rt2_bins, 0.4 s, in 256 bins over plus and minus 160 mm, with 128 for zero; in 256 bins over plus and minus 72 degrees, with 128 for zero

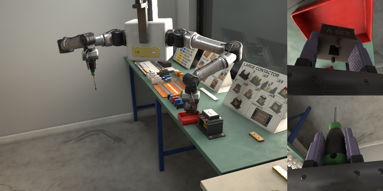R 421 -238 307, 0 0 -100, 47 -88 0, 31. L 406 382 77, 0 0 -100, 6 -100 0, 52. Base. Camera 1730 646 763, -84 -35 -40, -36 93 -7

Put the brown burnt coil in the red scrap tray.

0 128 128 128 128 128 128 255 136 129 117 128 128 128 142 128 128 128
